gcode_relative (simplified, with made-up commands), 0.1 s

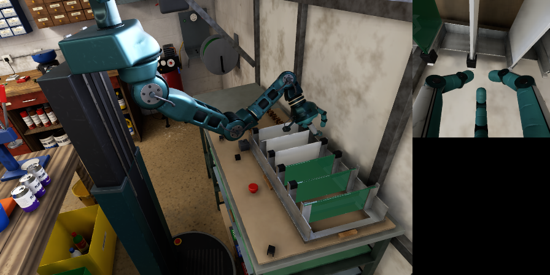R 659 167 179, 58 14 -80, 9 97 24, 29, tips 0 -23 152, 20 11 152, -19 11 151. Base. Camera 307 -666 766, -10 82 -57, 99 3 -14

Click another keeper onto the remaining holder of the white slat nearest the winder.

G91 G1 X-17.1 Y15.6 Z1.0 A-2.9 B-0.4 C3.4 S31.8
